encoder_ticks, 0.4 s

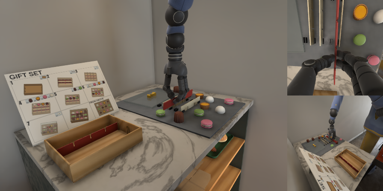R joints 20 137 -98 118 -15 15 -44, 17 -848 950, 1 -1 -100, -56 83 -1, 0, tips 0 -10 176, 15 9 178, -15 10 177. Torso joints 728. Base. Camera 308 -107 1225, -18 -94 -30, -98 21 -6
2272,3603,938,3394,1882,2223,1546,0,0,-10,176,15,9,178,-15,10,177,728,0,0,2048

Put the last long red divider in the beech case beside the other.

2272,3603,938,3392,1882,2226,1546,0,0,15,163,15,-10,169,-15,-8,169,728,0,0,2048
